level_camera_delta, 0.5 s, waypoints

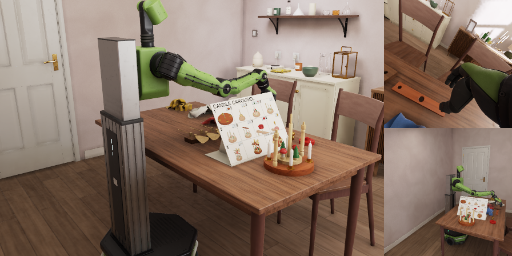R 427 536 2126, -7 100 3, 82 4 58, 48, tips 14 16 124, 24 79 125, 6 78 125, -10 40 66. Base. Camera 672, -1 30 95, 100 2 0

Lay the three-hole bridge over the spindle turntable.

R476511532503490494501t500500500i500500500m500500499r500501500 B500500500
